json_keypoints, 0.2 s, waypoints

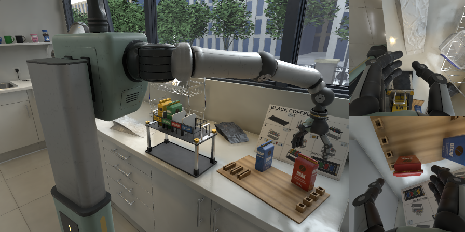R 558 -658 195, 0 0 -100, 47 88 0, 103, tips 0 -62 145, 23 60 147, 0 59 147, -23 60 147. L 572 411 315, 0 1 -100, 98 -20 -1, 21, tips 0 20 145, 23 -18 146, 0 -18 147, -23 -18 147. Base. Camera -452 -660 661, 77 54 -34, 57 -82 -2
{"right": {"points": [558.3, -658.1, 315.0, 529.0, -711.8, 194.8, 587.4, -603.2, 195.3], "thumb": [0.0, -61.5, 145.1], "index": [23.0, 60.0, 146.8], "middle": [0.0, 59.4, 146.8], "ring": [-23.0, 59.6, 146.9]}, "left": {"points": [572.2, 409.7, 435.2, 591.7, 406.6, 315.1, 551.7, 414.6, 315.3], "thumb": [0.0, 20.1, 144.9], "index": [23.0, -17.6, 146.3], "middle": [0.0, -18.5, 147.1], "ring": [-23.0, -18.0, 146.6]}, "base": [0.0, 0.0, 0.000]}

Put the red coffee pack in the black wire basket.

{"right": {"points": [559.5, -657.0, 302.6, 530.1, -710.9, 182.5, 588.5, -602.0, 182.8], "thumb": [0.0, -61.9, 145.0], "index": [23.0, 60.3, 146.7], "middle": [0.0, 59.3, 146.7], "ring": [-23.0, 59.4, 146.9]}, "left": {"points": [572.2, 409.8, 435.0, 592.0, 406.6, 314.9, 551.4, 414.7, 315.1], "thumb": [0.0, 20.7, 144.9], "index": [23.0, -17.4, 146.3], "middle": [0.0, -18.6, 147.0], "ring": [-23.0, -17.8, 146.6]}}
